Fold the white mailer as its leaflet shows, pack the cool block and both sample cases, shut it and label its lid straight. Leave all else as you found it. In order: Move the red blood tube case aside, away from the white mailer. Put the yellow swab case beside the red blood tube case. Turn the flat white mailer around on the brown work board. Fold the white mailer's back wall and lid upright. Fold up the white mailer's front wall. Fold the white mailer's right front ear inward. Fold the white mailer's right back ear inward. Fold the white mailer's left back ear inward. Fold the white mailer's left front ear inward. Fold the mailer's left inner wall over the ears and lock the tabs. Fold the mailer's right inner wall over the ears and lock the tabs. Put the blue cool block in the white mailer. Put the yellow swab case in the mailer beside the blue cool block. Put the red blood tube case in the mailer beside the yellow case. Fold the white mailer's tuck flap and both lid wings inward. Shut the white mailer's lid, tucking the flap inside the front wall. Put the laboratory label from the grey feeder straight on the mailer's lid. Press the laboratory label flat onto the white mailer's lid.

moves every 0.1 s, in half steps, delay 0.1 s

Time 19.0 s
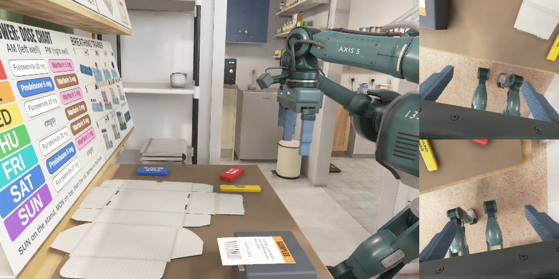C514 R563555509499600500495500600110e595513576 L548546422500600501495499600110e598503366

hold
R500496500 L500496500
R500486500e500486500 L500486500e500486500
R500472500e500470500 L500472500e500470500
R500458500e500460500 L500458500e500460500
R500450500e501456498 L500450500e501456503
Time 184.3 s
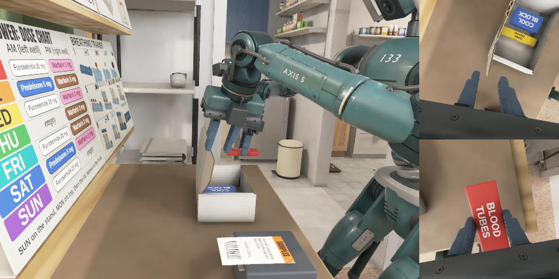C514 R528575514479598498495501600044e575525580 L505547414477592532595515527031e571520348

R477460399
R476476397
R476486392500498500500
R477492390e431506403
R479496391e441500402
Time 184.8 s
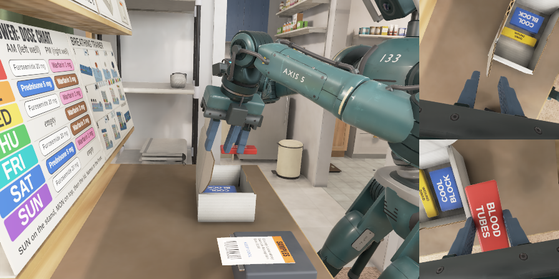C514 R522568485480598499494500600044e553529556 L505547414477592532595515527031e571520348

R478500393
R478502393
R479502391499498502500
R480506394
R478510398
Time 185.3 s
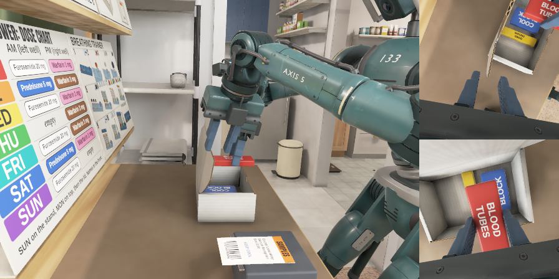C514 R516569455480598499493500600044e543530527 L505547414477592532595515527031e571520348

R475512410
R478512425499498502500
R488510456
hold
hold
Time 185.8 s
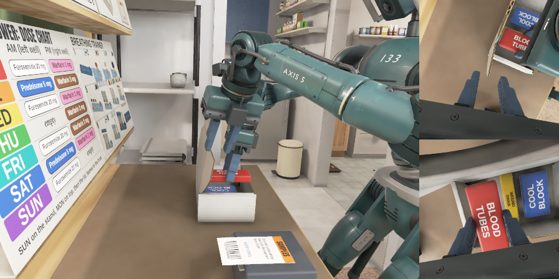C514 R512572439479598499492500600044e542529511 L505547414477592532595515527031e571520348

R499500502
R497502501
R489520499e499498497
R480542498500502500500
R483558497
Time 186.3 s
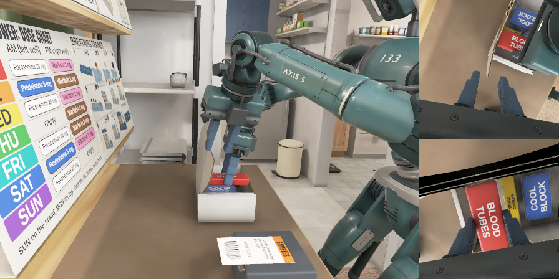C514 R510576439479598499493500600044e542530511 L505547414477592532595515527031e571520348

R494564499
R498558499
R500548500
R500534500
R500524500
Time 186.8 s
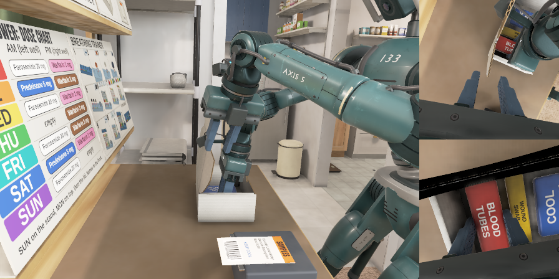C514 R509591439479598499493500600044e545537510 L505547414477592532595515527031e571520348

R500514500
R500506500500500500510
R500502500500500500505
hold
hold
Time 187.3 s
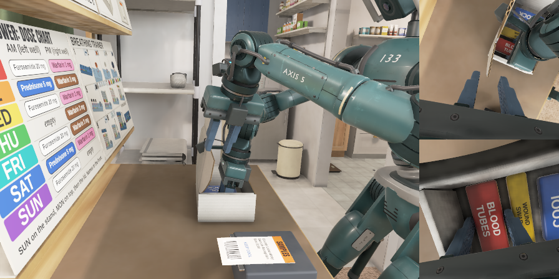C514 R509593439479598499493500600049e545538510 L505547414477592532595515527031e571520348

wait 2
R500496500
R500474500
R502450501
R508432502
R514426503e487464506
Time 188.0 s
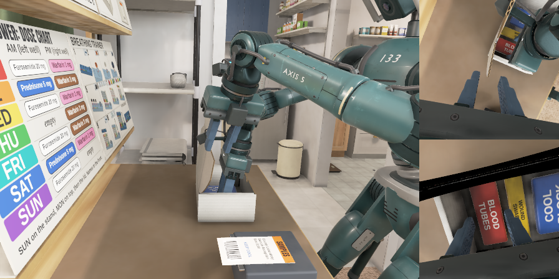C514 R510583439479598499493500600049e544534511 L505547414477592532595515527031e571520348

R520426502
R524428502500498500500
R534424510500490500500
R542416519500478500504
R541410521500462500500e488444533
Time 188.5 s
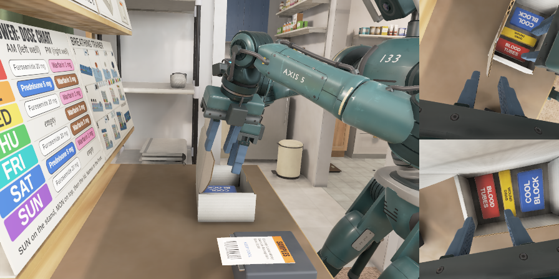C514 R518562441479598496485501599051e541525515 L505547414477592532595515527031e571520348

R534404517500448500504e489428535
R521400512500440500500e493426528
R508400507498436499500e498424524 Le500500500
R488402500498434499500e500432512
R467404493500434500505e502444492
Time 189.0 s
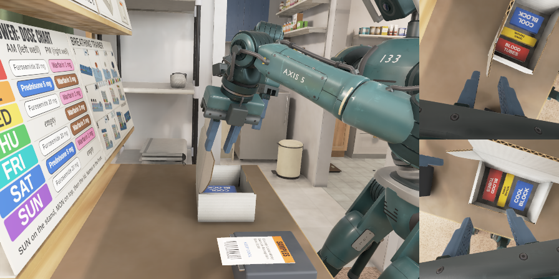C514 R521534444483597484435501576055e539506522 L505546414477592532595515527031e571520348

R443420486498434499500e502456476
R430442486497438501500
R452468491499460502500
R483490497499486502500
hold
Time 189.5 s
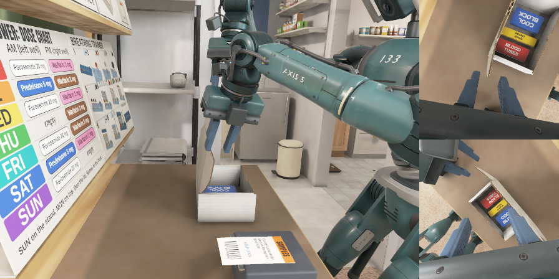C514 R510521442491597478409501542060e540498517 L505547414477592532595515527031e571520348

hold
hold
hold
R458502492500474500500 L493524505500502500495
R417502485499448502505 L485546510500506500483
R416510482497448501500 L485546510
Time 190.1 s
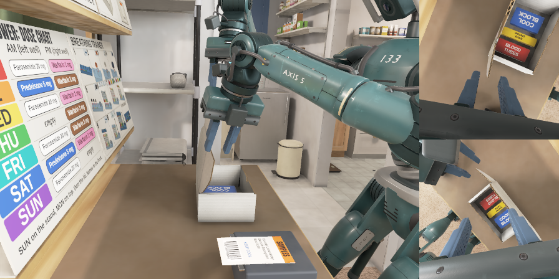C514 R504521441494597476405501530060e540498511 L504550415477592532596515525024e570523350

R434520486497456501500 L491532508
R445522487498460503500 L495524509
R457532482498470503500 L496518507499500502486
R476548477501486503500
R492544482
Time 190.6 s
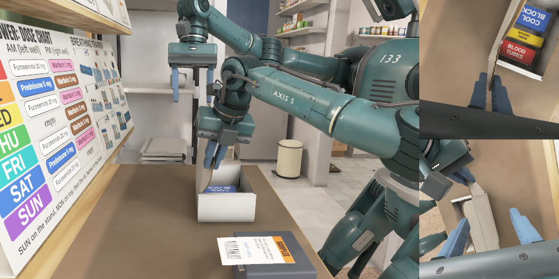C514 R488528437502597474400501494065e543497494 L502558417477592532596516524003e570525351

hold
R512506500500500500500
R536506502
R551514504e483524566
R553524505e487528559
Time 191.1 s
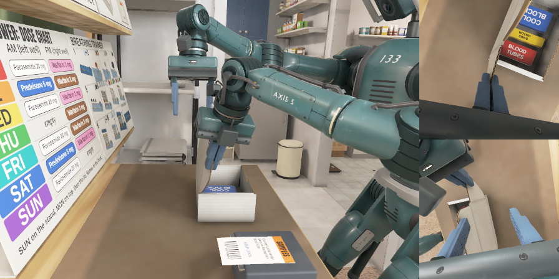C514 R492533435501597475400500494065e541502503 L502558417477592532596516524002e570525351

R545534505501498507500
R535540504499498522500
R523542504498500531500
R511542504498500536500
R501536503498500536500
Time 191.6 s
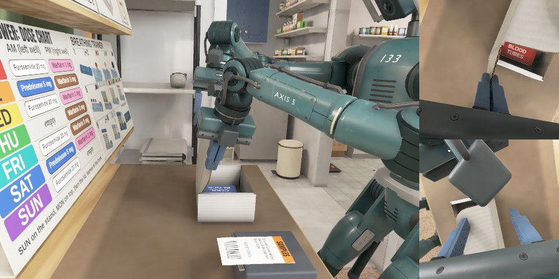C514 R502541436484595473402481494065e539510517 L502558417476592532596517524002e570525351

R496532502498500536500
R492526502498498536500
R490520501500498537500
R490514501499500538500
R493508501497500537500
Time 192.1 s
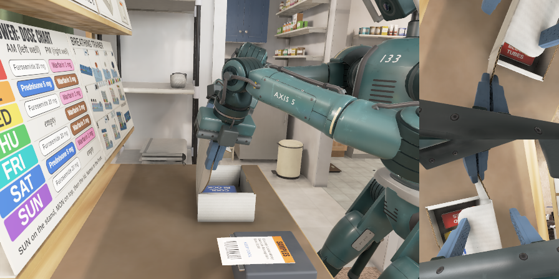C514 R501547436453583471414449494065e540514524 L502558417476592532596516524002e570525351

R495506501498500529500
R495504501501500514500
R500494504502500497500
R508474509503500479500
R508454518504502468500
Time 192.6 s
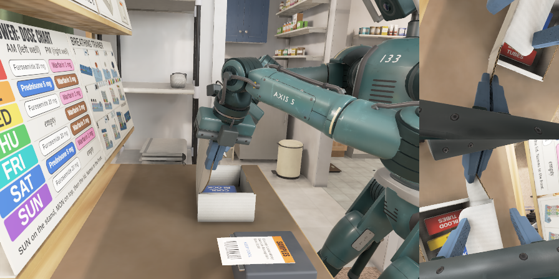C514 R502546436444577470420440495065e540514526 L502558417477592532596516524002e570525351

R496444523505502464500e498460496
R481448533503500463500e499464502 Le501498498
R470458549502500464500e501474510 L500500500e501498498
R471466575501500470465
R480472604497500480500
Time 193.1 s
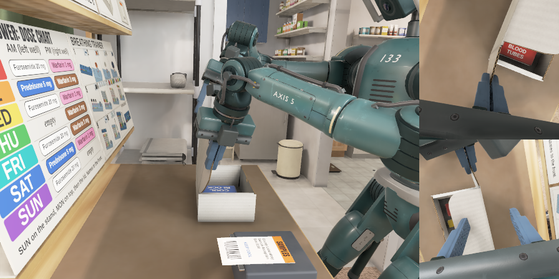C514 R499534447472592472405470494065e540506529 L502558417477592532596516524002e570525351

R493486618495498488500
R501508623493500492500
R505526620493500492500
R508538620494500490500e547524596
R502548602496500491500
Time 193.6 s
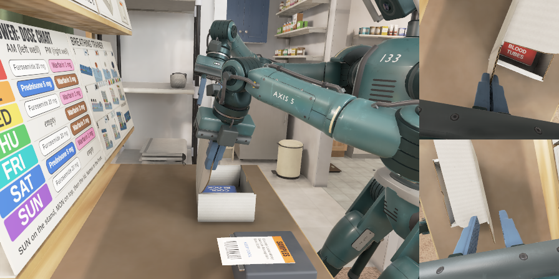C514 R498534479482593467402479495030e550512555 L502558417477592532596516524002e570525351

R489560572497500494500
R486554540498500496500
R491526516499500497500
hold
R500498500500500500500
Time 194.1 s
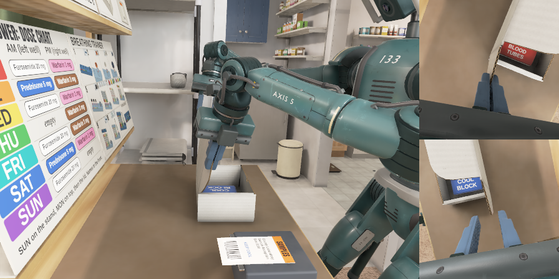C514 R496546493487593465401484495030e554517562 L502557417477592532596516524002e570525351

R500500500
R499514495500500500496
R496540486
R494554483499500502487
R494550483
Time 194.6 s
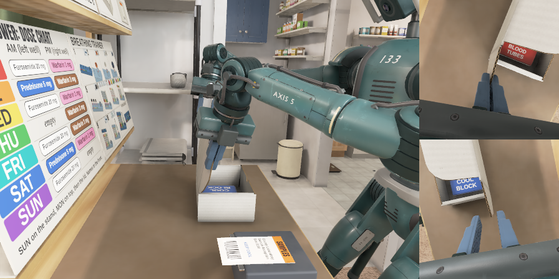C514 R496551491487593465401484495022e554520561 L502558417477592532596516524002e570525351

R495532488500500500483
R497514494
hold
hold
hold
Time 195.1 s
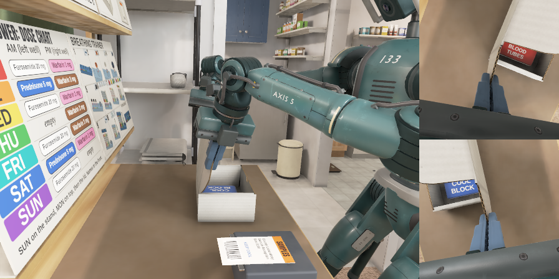C514 R495557489486592465402483495002e554522560 L502558417477592532596516524002e570525351

hold
R505504499499512497500 L501500503503488499500
R514504499496536495500 L506502506505468499500
R520506497495552493500 L508502509508456498500
R520506493493556492500 L512500511509452496500
R518504492494558490500 L511500513507450495500
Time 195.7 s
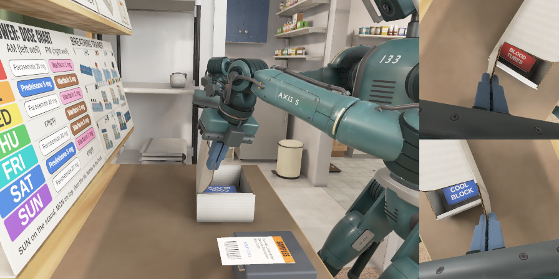C514 R498557489478591466404486523002e556523563 L504558418471591529587512547002e571526350

R518504489494558490500 L512500516507448495500
R517504487496558491500 L511498518507450495500
R518502485497558489500e489494487 L510498519506450494500
R514502483497556489500 L506498522506450494500
R513502482499556490500 L504498521505450496500
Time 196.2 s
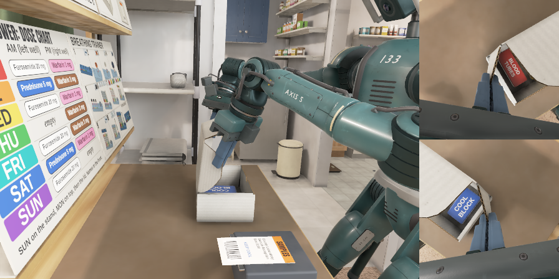C514 R502557486467591475430494571002e555523562 L507558421465592518555504583002e568527354

R512502479499556490500 L503496523505450496500
R508502477499556490500 L501496523504450498500
R507500476500556491500 L498496524502450497500e471494539
R504500477501558489500 L495496525502450497500e472494541
R504502477499550495500 L499498522502456501500e477496537
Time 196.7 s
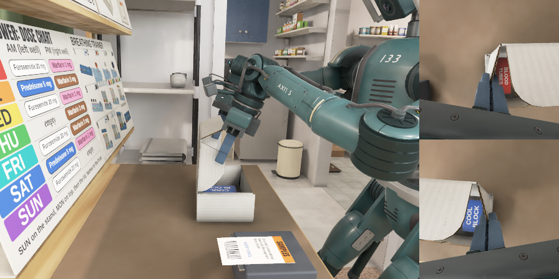C514 R504556480464593492476499597002e548523551 L507557427465594503510500599002e561527363

R508506482498540503500 L504502521501462510500
R514510487498528512500 L509506517501472519500
R518516492497518521500 L515512513500484528500
R521520496499508527500 L520516509499494534500
R523522499498502529500 L522518506498500536500
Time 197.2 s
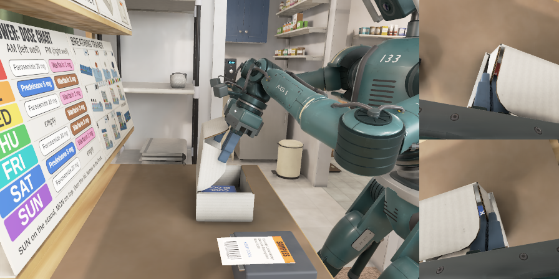C514 R507558477450587501506502600002e548527548 L510559430452588493482498598002e561530365

R522524501498498531500 L520520505498502536500
R522526501498496531500 L519522504497504537500
R520528502500494532500e514520515 L517524503495506536500
R517528503501492531500 L515524502495508534500
R514526503502492529500 L516524500493510533500
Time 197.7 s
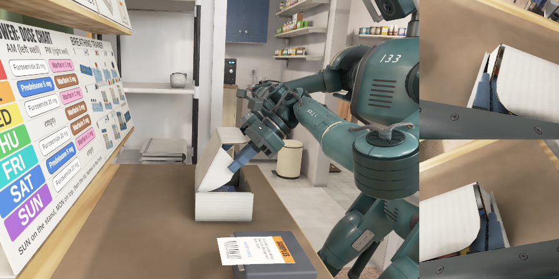C514 R512564477424565499502504600002e552533552 L515565430426567492485495599002e567537360

R512526502503492527500 L513524501491510532500
R511522501503494520500 L509518500493508524500e513512494
R507512499502496508500 L505508503498504512500e504502498
hold
R503504499499498497500
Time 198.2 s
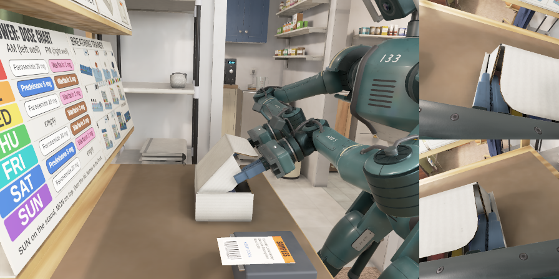C514 R514569478413549497497502600002e555537554 L517569430414550493491497600002e570540358

hold
hold
R500500500500500500500
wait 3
R500500500500500500518
hold
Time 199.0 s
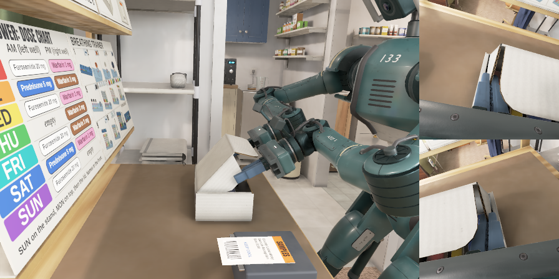C514 R514569478413549497498502600002e555537554 L517569430414550493491497600002e570540359

hold
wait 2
L500500500
hold
hold
R509496500501498498500
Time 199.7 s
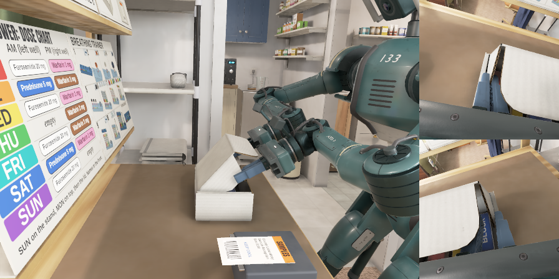C514 R514569478413549497497502600020e555537554 L517569430414550494491497600002e570540359

R529486505
R534480517503494495504
R516486541512480486500
R489488560521464480540
R467480566526452474540e564402606
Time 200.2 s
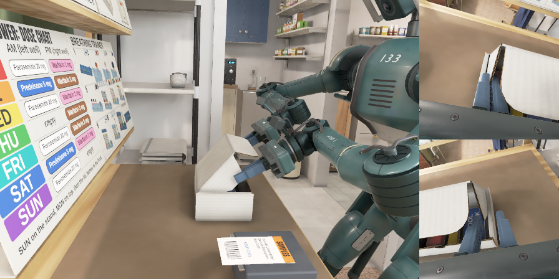C514 R518565486419558489482494598033e561529567 L517569430414550494491498600002e570540358

R459464555531446469533
R466444531531446469500
R478430506531444469500
R497428473532442468500
R511432444533440466500
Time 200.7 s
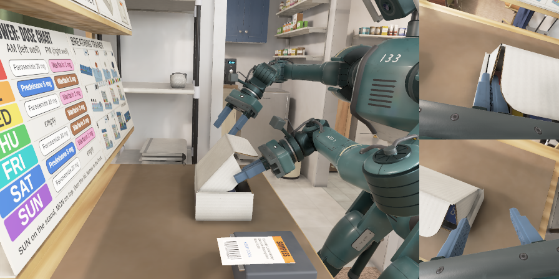C514 R511550492449582475433481572066e565507575 L517569430414550494491498600002e570540359

R521448422535440467500
R525470411534442469500
R519496405534442469500e425470377
R514516407534442469500e435480364
R513528416532444468500e449494363
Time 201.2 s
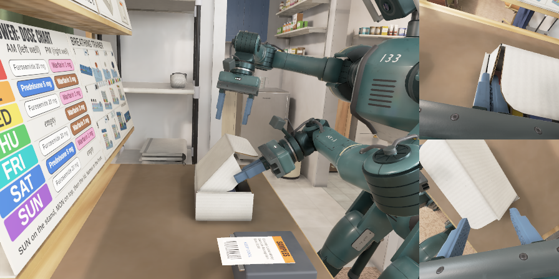C514 R516544468490599487402492519066e545497545 L517569430414550494491498600002e570540359

R514534432530448471500
R508544458518468485500
R503546479505490496500
R499528493
hold
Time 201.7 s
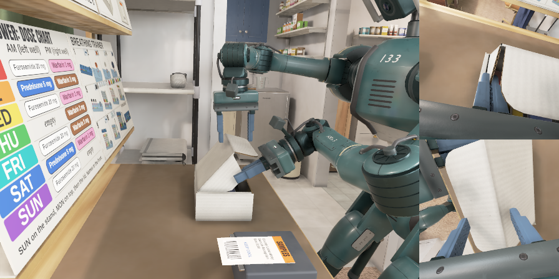C514 R518554457505600501400505494066e540500526 L517569430414550494491498600002e570540359

hold
R499502502500500500497 L500500500500500500518
R494512503500500488500
R487522502501500478500
R490518501501500482500
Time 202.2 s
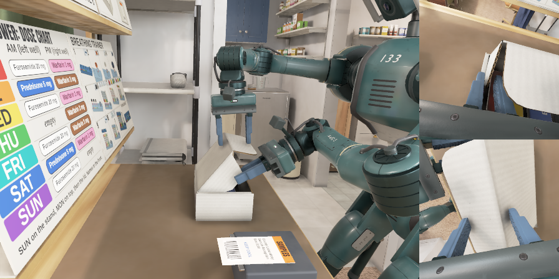C514 R516556457513599501401513494063e540503524 L517569430414550494491498600020e570540359

L503498499
L522488498
R502506501501500503496 L539478492
R508516502500500521500 L531480462
R512528502500500541491 L512488431499496497538e541472440
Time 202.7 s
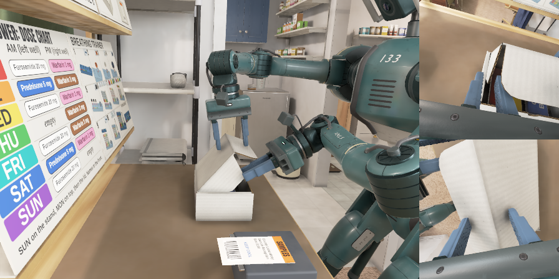C514 R516557457510600500401510494059e540503525 L523566427414551494492498600020e572539355

R514536503498500556500 L493490420498476487500e519470463
R507532504495500562491 L483496424497454473500e486482504
R500524504496498560500 L480498431496444466500
R496518502497498558492 L481498432499444465500
R496512500496500555500 L483498433504444465500e477484517
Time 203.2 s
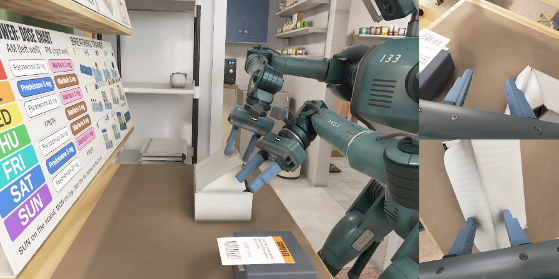C514 R518565458455589498411455494037e541501532 L520565406437568463455506589058e571535353

R498510499496500548496 L485498437508444466500e475462511
R498510499498500545500 L484496438510444466500e476446505
R500512500498500540500 L486496439512444467500e481442501
R504514500498500524500 L485496441517444470500e486450501
R506516501499500506514 L486494444520444472500e491460500
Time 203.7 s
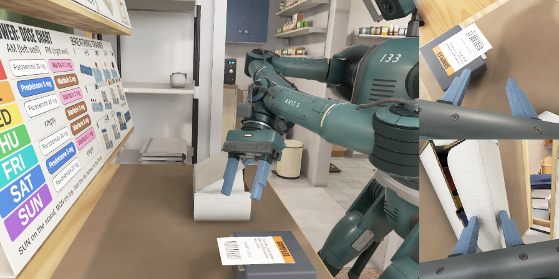C514 R518567457426567495433426496034e540504527 L516564390485586451419518556058e566522355

R512518502502500480500 L487494446523444472500e494458499
R518516501503500463525 L486494448524446474500e493452501
R524518502503500458500 L483494449526444478500e495456501
R527522501503500463510 L481494452530444480500e492464507
R527526501504500465500 L478496453530446483500e492470509
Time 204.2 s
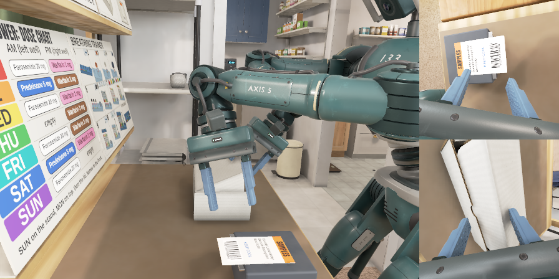C514 R524572458446584497416446495067e540505530 L511562376528593477406531514058e564511355

R522526501503500467500 L477502455530448487500e490486513
R518524501502500469500 L482524467522462494500
R513524501502500471500 L490542481513478498500
R507522499501500482500 L495532493505490499500
R503522499
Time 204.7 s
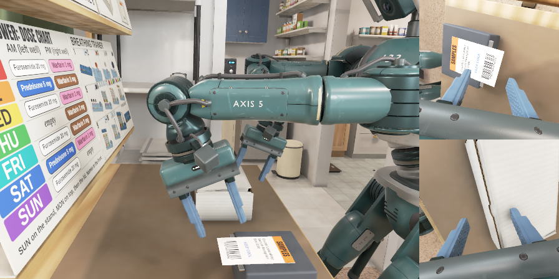C514 R528578458469595498405469494066e541508531 L507568368537593504408537491058e562512359

R502518501
R499514502
R500510500
hold
hold
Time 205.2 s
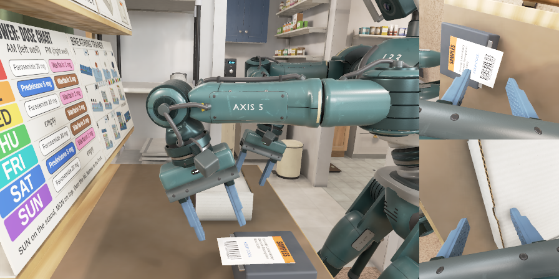C514 R528580458468595498405468494066e541510531 L507568368537593504408537491058e562512359

R499492502e498488499 L513524498
R499476502501500498464 L526546499
R500454500 L530546501
R496442502499504497500 L524530502
R476458518498526492500 L518514501
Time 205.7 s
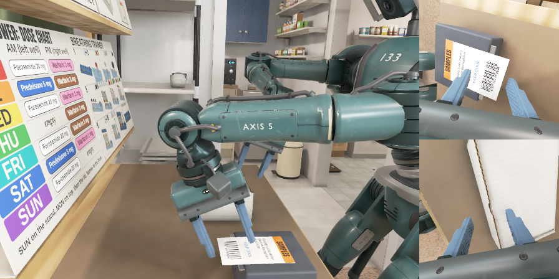C514 R528572458469595498405469495044e541504532 L513576368537593504408537491058e566516353

R456478533495550488500 L515502502
R448488539492562486500 L512494502
R447488541491564488500e506498522 L511488501
R449488540490564490500 L515484502
R448486539487564490500 L520482502
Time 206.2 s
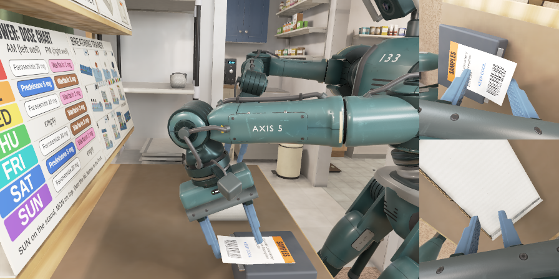C514 R514568469482598504414482548030e542504538 L516574368536593504407537491058e569516350

R447486537486562492500 L517480503
R445488536486562492500 L515480502
R445488536485562494500 L515484502
R444486537485562498500 L512488502500500500486
R443486536484562500500e506500517 L502496501
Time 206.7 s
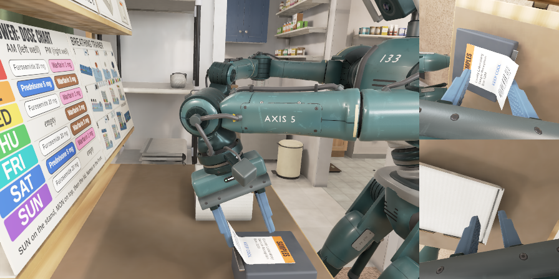C514 R499564479490599498456497590030e544506544 L520570369537593504407537491057e572514346

R443488536486560501500e507494516 L491504500500500500473
R443488536487546502500 L487508499e490498510
R446488534492532502500 L487508499501500498477
R467492522496516502500 L485504498500500500500
R489498507499504502500 L486508497500500500485
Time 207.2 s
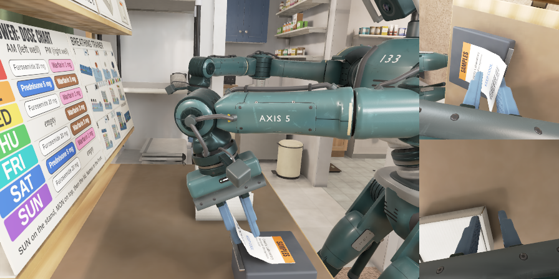C514 R486561488487599492493507599030e545506546 L517571369537593504408537491016e569514349

L486506497
L487506499500500500493
hold
L496502500
L498502499
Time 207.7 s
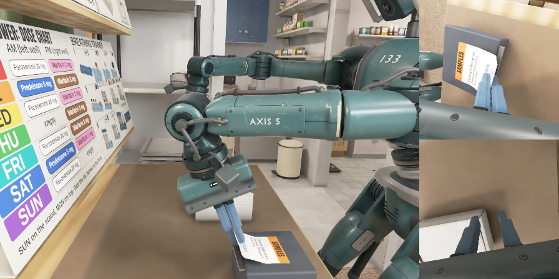C514 R486561488487599492493507599030e545506546 L514572368537593504408537491000e567515352

hold
hold
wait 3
L502500501
hold
hold
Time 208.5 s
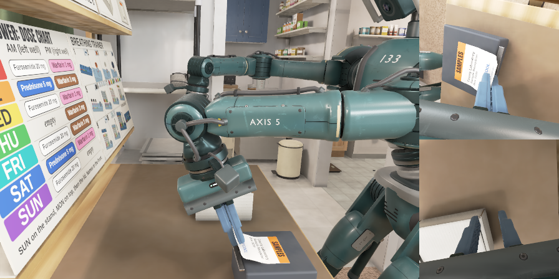C514 R486561488487599492492507599030e545506546 L514573369537593504408537491000e567515352

hold
L506482501
L513464501
L524450502
L532444504e525468473
Re502498501 L537440503e527454472
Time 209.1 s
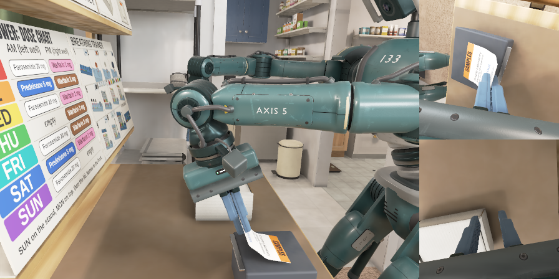C514 R486561488487599492492507599030e545505546 L518564369537593504408537491000e571510347

L537440503e527446476
L530440503e526450483
L521442507501504498500e512452495
L510466527499528493500e489452519
L501488547498552487500e463452545
